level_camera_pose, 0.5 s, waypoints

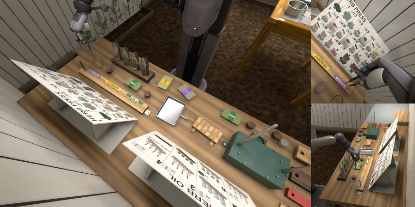R -300 442 556, 0 100 -1, -58 -1 -81, 1, tips 12 32 104, 20 47 106, 5 44 104, -8 35 50. Base. Camera 652, 0 87 49, 100 0 0
R425611389500600499442499419001t500500500i500500500m500500500r500500500 B500500500

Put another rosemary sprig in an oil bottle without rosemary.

R459604400500600500442500418000t502505498i499494498
